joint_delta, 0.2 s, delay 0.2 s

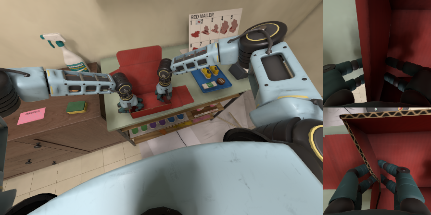R joints 96 34 -122 97 -88 59 154, 465 -116 22, 0 0 -100, 4 100 0, 0, tips 17 -5 130, 19 8 131, -19 8 129, -19 -5 129. L joints 99 15 -125 94 -83 58 -16, 440 79 15, 0 0 -100, 0 -100 0, 26, tips 19 22 108, 19 -20 107, -19 -20 107, -19 22 109. Torso joints 702. Base. Head -17 61. Camera 117 22 572, 45 -17 -87, -30 -95 3

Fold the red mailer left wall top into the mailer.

R498499499498499499499500t502519490i500470480m500474483r500526484 L512517501517502504496487t500494498i500508498m500508498r500493496 B500500500 E501500
